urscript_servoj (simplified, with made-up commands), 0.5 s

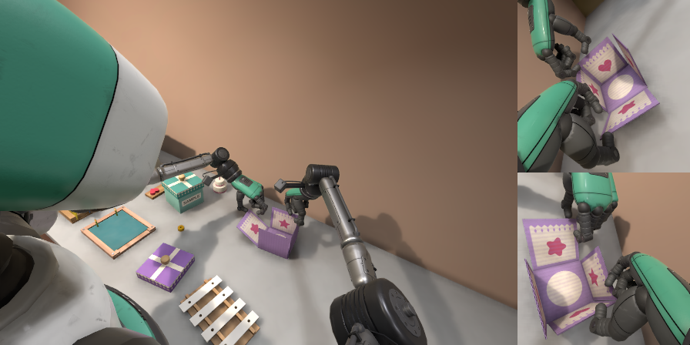R joints 67 14 -56 63 59 -72 -11, 604 -23 93, -12 -13 -98, 65 74 -18, 16, tips 17 25 106, 17 68 107, 6 44 74, -10 41 66, -21 39 60. L joints 62 26 -52 51 101 -70 -77, 594 118 51, 2 -20 -98, -12 97 -20, 19, tips 18 -22 107, 17 -69 108, 6 -43 74, -10 -40 66, -21 -39 60. Torso joints 274. Base. Camera 53 -205 628, 73 42 -54, 53 -85 6
right: servoj([1.1767, 0.2411, -0.9813, 1.0932, 1.0310, -1.2599, -0.1919])
right: rq_move(213)
right: set_thumb([0.017, 0.025, 0.106])
right: set_index([0.017, 0.068, 0.107])
right: set_middle([0.006, 0.044, 0.074])
right: set_ring([-0.010, 0.041, 0.066])
right: set_little([-0.021, 0.039, 0.060])
left: servoj([1.0776, 0.4553, -0.9122, 0.8981, 1.7629, -1.2301, -1.3363])
left: rq_move(205)
left: set_thumb([0.018, -0.022, 0.107])
left: set_index([0.017, -0.069, 0.108])
left: set_middle([0.006, -0.043, 0.074])
left: set_ring([-0.010, -0.040, 0.066])
left: set_little([-0.021, -0.039, 0.060])
set_torso([0.274])
set_base([0.000, 0.000, 0.0000])

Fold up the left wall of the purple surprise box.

right: servoj([1.1772, 0.2300, -0.9894, 1.0726, 1.0287, -1.2630, -0.1956])
right: rq_move(204)
right: set_index([0.016, 0.075, 0.111])
right: set_middle([0.006, 0.044, 0.075])
right: set_little([-0.021, 0.039, 0.059])
left: servoj([1.0389, 0.4948, -0.8467, 0.9402, 1.8243, -1.2577, -1.3681])
left: rq_move(216)
left: set_thumb([0.016, -0.026, 0.105])
left: set_ring([-0.010, -0.040, 0.065])
left: set_little([-0.021, -0.039, 0.059])
set_base([0.000, 0.000, 0.0002])
